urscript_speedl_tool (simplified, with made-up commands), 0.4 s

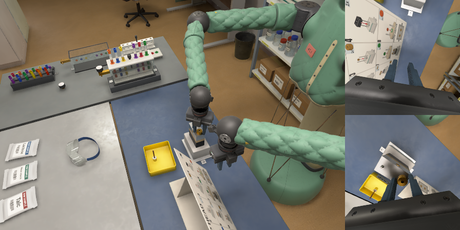R 66 885 726, 0 100 0, 93 0 -37, 33. L 142 825 506, 0 100 0, 94 0 33, 29. Camera 1863, -5 73 68, 100 6 0

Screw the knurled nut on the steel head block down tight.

right: speedl(in_tool([0.000, 0.001, 0.000, 0.00, 0.00, 0.01]), a=5)
right: rq_move(255)
left: speedl(in_tool([0.000, 0.000, 0.000, 0.00, 0.00, 0.00]), a=5)
left: rq_move(189)
